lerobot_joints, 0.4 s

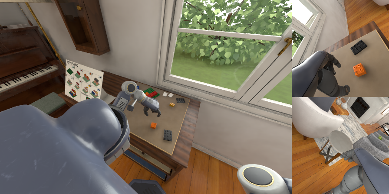R joints -13 68 42 96 -102 -115 46, 365 -418 1014, 2 -1 -100, -65 -76 -1, 96, tips 15 -12 123, 21 106 124, 4 106 125, -13 107 122, -28 104 102. L joints 92 36 -60 111 75 -99 -52, 371 316 860, 10 -3 -99, -61 79 -8, 36, tips 15 -12 125, 15 -81 125, 7 -44 74, -10 -40 66, -21 -39 59. Torso joints 503. Base. Head 48 43. Camera 88 63 1369, 49 55 -68, 75 -67 0
{"right_j1.pos": -13.1, "right_j2.pos": 68.5, "right_j3.pos": 42.0, "right_j4.pos": 96.0, "right_j5.pos": -101.7, "right_j6.pos": -114.9, "right_j7.pos": 46.5, "right_grip.pos": 100, "right_thumb_x.pos": 14.9, "right_thumb_y.pos": -12.0, "right_thumb_z.pos": 123.1, "right_index_x.pos": 21.1, "right_index_y.pos": 105.6, "right_index_z.pos": 124.2, "right_middle_x.pos": 3.9, "right_middle_y.pos": 106.3, "right_middle_z.pos": 125.3, "right_ring_x.pos": -12.6, "right_ring_y.pos": 106.7, "right_ring_z.pos": 121.6, "right_little_x.pos": -28.1, "right_little_y.pos": 104.4, "right_little_z.pos": 102.2, "left_j1.pos": 91.8, "left_j2.pos": 35.9, "left_j3.pos": -59.6, "left_j4.pos": 111.4, "left_j5.pos": 74.6, "left_j6.pos": -99.3, "left_j7.pos": -52.3, "left_grip.pos": 37, "left_thumb_x.pos": 14.8, "left_thumb_y.pos": -11.8, "left_thumb_z.pos": 124.6, "left_index_x.pos": 14.7, "left_index_y.pos": -81.1, "left_index_z.pos": 125.4, "left_middle_x.pos": 6.6, "left_middle_y.pos": -43.8, "left_middle_z.pos": 74.2, "left_ring_x.pos": -9.5, "left_ring_y.pos": -40.4, "left_ring_z.pos": 65.7, "left_little_x.pos": -21.3, "left_little_y.pos": -39.1, "left_little_z.pos": 59.3, "t1.pos": 502.8, "forward.pos": 0.0, "left.pos": 0.0, "turn_left.pos": 0.0, "pan.pos": 48.3, "tilt.pos": 43.0}

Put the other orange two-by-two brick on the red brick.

{"right_j1.pos": -13.1, "right_j2.pos": 68.6, "right_j3.pos": 42.0, "right_j4.pos": 96.0, "right_j5.pos": -101.8, "right_j6.pos": -114.9, "right_j7.pos": 46.4, "right_grip.pos": 100, "right_thumb_x.pos": 14.9, "right_thumb_y.pos": -12.0, "right_thumb_z.pos": 123.1, "right_index_x.pos": 21.1, "right_index_y.pos": 105.6, "right_index_z.pos": 124.2, "right_middle_x.pos": 3.9, "right_middle_y.pos": 106.3, "right_middle_z.pos": 125.3, "right_ring_x.pos": -12.6, "right_ring_y.pos": 106.7, "right_ring_z.pos": 121.6, "right_little_x.pos": -28.1, "right_little_y.pos": 104.3, "right_little_z.pos": 102.2, "left_j1.pos": 91.3, "left_j2.pos": 34.2, "left_j3.pos": -66.4, "left_j4.pos": 113.5, "left_j5.pos": 72.4, "left_j6.pos": -103.0, "left_j7.pos": -53.4, "left_grip.pos": 37, "left_thumb_x.pos": 14.8, "left_thumb_y.pos": -11.9, "left_thumb_z.pos": 124.6, "left_index_x.pos": 14.6, "left_index_y.pos": -81.3, "left_index_z.pos": 125.4, "left_middle_x.pos": 6.6, "left_middle_y.pos": -43.9, "left_middle_z.pos": 73.6, "left_ring_x.pos": -9.5, "left_ring_y.pos": -40.4, "left_ring_z.pos": 65.8, "left_little_x.pos": -20.7, "left_little_y.pos": -38.7, "left_little_z.pos": 59.2, "t1.pos": 502.4, "forward.pos": -0.1, "left.pos": 0.0, "turn_left.pos": 0.0, "pan.pos": 48.1, "tilt.pos": 43.0}
